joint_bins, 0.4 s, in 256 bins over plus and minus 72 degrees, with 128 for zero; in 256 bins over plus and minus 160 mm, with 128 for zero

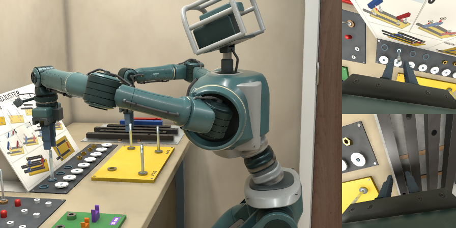R joints 105 61 -100 105 -82 91 -138, 443 -301 58, 0 0 -100, 1 -100 0, 34. L joints 111 29 -106 71 -71 91 -139, 555 184 121, 0 0 -100, 1 -100 0, 25. Torso joints 247. Base. Camera -96 1515 516, 19 -96 -21, -98 -19 -2

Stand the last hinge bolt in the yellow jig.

125 128 127 129 126 125 128 80 126 129 127 129 127 125 129 59 128 128 128 128
